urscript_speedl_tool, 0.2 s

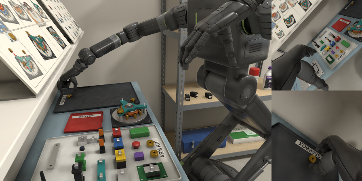R -385 416 1034, -10 99 -2, -98 -10 -18, 26, tips 15 19 124, 15 75 125, 6 43 74, -10 40 66, -22 39 60. L 171 133 489, 1 100 0, 100 -1 -3, 96, tips 15 12 123, 21 -106 124, 4 -106 125, -13 -107 122, -28 -104 102. Base. Camera 1185, -2 38 93, 100 4 0

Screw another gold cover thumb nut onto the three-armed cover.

speedl(in_tool([-0.009, -0.010, 0.035, 0.00, 0.00, 0.00]), a=5) # right
rq_move(187) # right
set_thumb([0.000, -0.001, 0.000]) # right
set_index([0.000, -0.004, 0.004]) # right
set_middle([0.000, 0.000, 0.000]) # right
set_ring([0.005, -0.001, 0.003]) # right
set_little([0.005, 0.000, 0.004]) # right
speedl(in_tool([0.000, 0.000, 0.000, 0.00, 0.00, 0.00]), a=5) # left
rq_move(0) # left
set_thumb([0.000, 0.000, 0.000]) # left
set_index([0.000, 0.000, 0.000]) # left
set_middle([0.000, 0.000, 0.000]) # left
set_ring([0.000, 0.000, 0.000]) # left
set_little([0.000, 0.000, 0.000]) # left
set_base([0.000, 0.000, 0.00])
